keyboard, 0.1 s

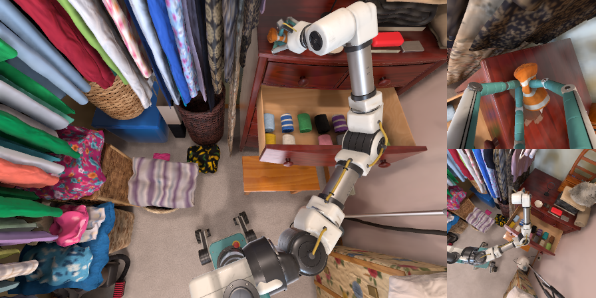R 206 525 634, -16 67 73, 79 -35 50, 10, tips 0 -9 198, 13 14 200, -5 -3 196. Base. Camera 1669, 0 93 36, 100 0 0

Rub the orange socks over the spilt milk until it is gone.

> d15 w1 x10
